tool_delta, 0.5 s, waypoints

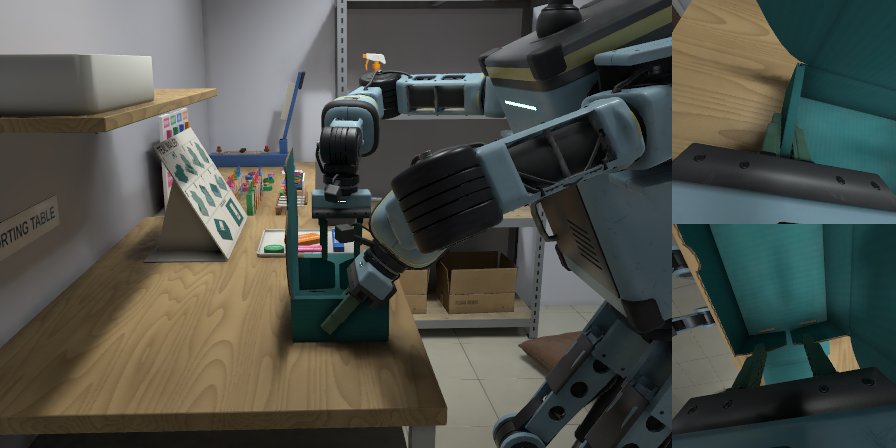R 7 357 1184, -1 100 -1, -100 -1 -4, 51. L -12 405 955, -64 77 -2, -4 -1 100, 10. Base. Camera 439, 0 25 97, 100 1 0

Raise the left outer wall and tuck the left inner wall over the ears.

R500501502501500500501 L488500516501503500499 B500500500
